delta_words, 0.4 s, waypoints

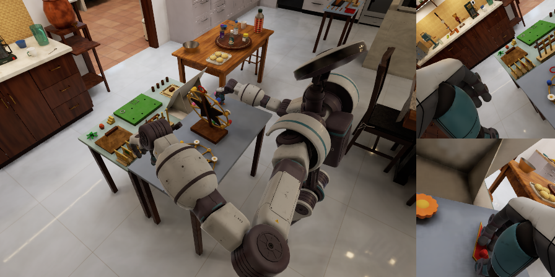R 81 1260 1670, -2 100 4, -43 -4 90, 24, tips 22 36 153, 34 80 155, 9 81 154. L -255 752 640, -3 100 2, 78 4 -62, 50, tips 21 -23 153, 34 -93 155, 9 -93 155. Base. Camera 2085, -1 71 70, 100 2 0

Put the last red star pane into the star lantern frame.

R down 2 close 10t500505500i500495500m500495500 L right 0 open 1t500500500i500500500m500500500 B500500500
